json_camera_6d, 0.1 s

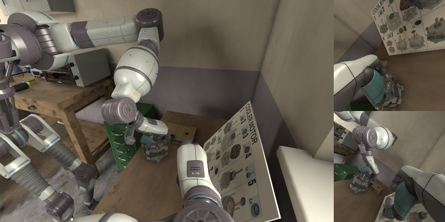R 61 164 439, 10 42 90, 7 -91 41, 19, tips 24 31 133, 25 86 135, 8 54 93. L -43 152 644, -3 77 63, -90 26 -36, 0, tips 24 -46 133, 27 -70 135, 9 -54 85. Base. Camera 535, -4 -86 -51
{"right": {"position": [0.061, 0.164, 0.439], "rotation": [-0.992, -0.022, 0.125, 0.072, -0.907, 0.414], "gripper": 0.019, "thumb": [0.024, 0.031, 0.133], "index": [0.025, 0.086, 0.135], "middle": [0.008, 0.054, 0.093]}, "left": {"position": [-0.043, 0.152, 0.644], "rotation": [0.444, 0.580, -0.683, -0.895, 0.260, -0.361], "gripper": 0.000, "thumb": [0.024, -0.046, 0.133], "index": [0.027, -0.070, 0.135], "middle": [0.009, -0.054, 0.085]}, "base": [0.000, 0.000, 0.000]}

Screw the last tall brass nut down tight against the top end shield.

{"right": {"position": [0.062, 0.164, 0.438], "rotation": [-0.992, -0.022, 0.126, 0.073, -0.907, 0.415], "gripper": 0.019, "thumb": [0.024, 0.030, 0.133], "index": [0.025, 0.086, 0.135], "middle": [0.008, 0.055, 0.093]}, "left": {"position": [-0.040, 0.151, 0.646], "rotation": [-0.081, 0.646, -0.759, -0.995, -0.007, 0.100], "gripper": 0.000, "thumb": [0.025, -0.052, 0.131], "index": [0.029, -0.064, 0.132], "middle": [0.009, -0.054, 0.082]}, "base": [0.000, 0.000, 0.000]}
